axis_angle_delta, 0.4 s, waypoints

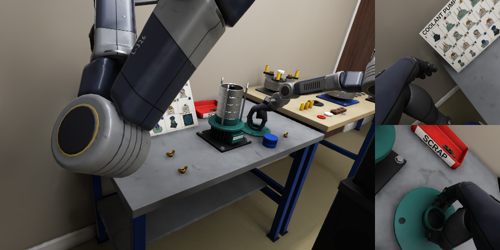R 552 -321 25, 0 0 -100, 98 17 0, 41, tips 15 20 124, 23 76 125, 4 75 125, -10 40 59, -21 40 53. L 383 329 336, 0 0 -100, -100 0 0, 96, tips 15 12 123, 21 -106 124, 4 -106 125, -13 -107 122, -28 -104 102. Base. Camera -221 424 491, 81 -40 -43, -41 -91 8

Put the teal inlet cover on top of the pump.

right position: 0.0 0.0 5.8; rotation: -0.13 -0.99 0.06 0.1; gripper: 2.6; thumb: 0.5 4.6 -2.0; index: -0.2 -2.7 -0.8; middle: 0.2 -2.4 -0.8; ring: 0.0 0.1 -0.2; little: 0.0 0.1 -0.2
left position: 0.0 0.0 0.0; rotation: -1.00 -0.03 -0.01 0.1
base: 0.0 0.0 0.0
